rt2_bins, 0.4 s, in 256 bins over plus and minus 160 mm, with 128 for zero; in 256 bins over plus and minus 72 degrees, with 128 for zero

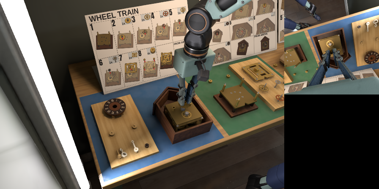R 484 -17 978, -1 0 -100, 65 76 0, 13. Camera 380 502 1511, 31 -63 -72, -89 -46 2

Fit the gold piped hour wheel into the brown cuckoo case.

0 128 128 121 128 128 128 254
